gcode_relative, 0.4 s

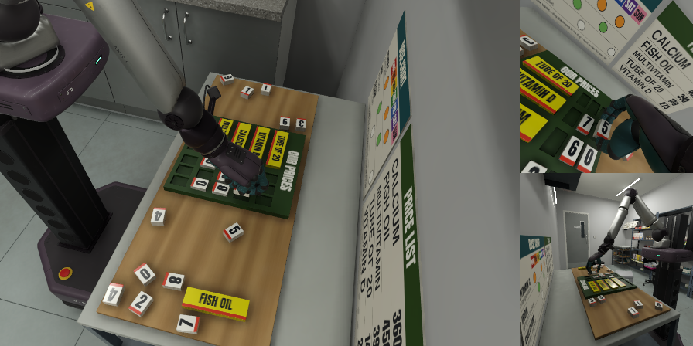R 551 -86 63, 0 0 -100, 100 1 0, 31, tips 15 25 124, 24 71 125, 6 71 125, -10 43 56, -22 42 51. Base. Camera 642 -515 682, -8 61 -79, 97 22 7

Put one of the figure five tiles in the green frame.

G91 G1 X0.0 Y-0.4 Z-1.0 A0.1 B0.0 C-0.2 S16.4
